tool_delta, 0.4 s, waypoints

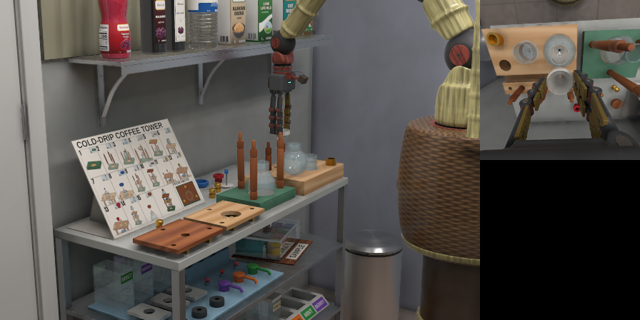R 137 453 2313, 0 100 1, -56 0 -83, 54. Base. Camera 657, 0 24 97, 100 0 0

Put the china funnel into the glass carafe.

R526659509499501500497 B500500500
